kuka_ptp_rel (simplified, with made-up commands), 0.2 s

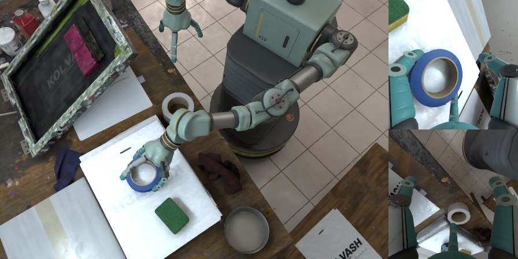R joints 126 48 -90 112 -106 133 109, 384 -235 180, 0 0 -100, 0 100 0, 142, tips 0 -82 147, 71 41 147, -71 41 147. L joints 93 -4 -69 33 -142 66 4, 816 -29 110, 73 -23 -64, 61 -19 77, 117, tips 0 62 147, 61 -32 146, -60 -31 146. Torso joints 198. Camera 901 269 1029, -31 -26 -91, -64 77 0

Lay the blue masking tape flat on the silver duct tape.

L: PTP_REL {A1 1.89, A2 -0.30, A3 0.07, A4 -0.85, A5 0.86, A6 1.47, A7 -1.21}
L: GRIP(102.0)
L: SET_index({index_x -3.0, index_y 0.0, index_z -1.0})
L: SET_middle({middle_x 2.9, middle_y -0.8, middle_z -1.0})
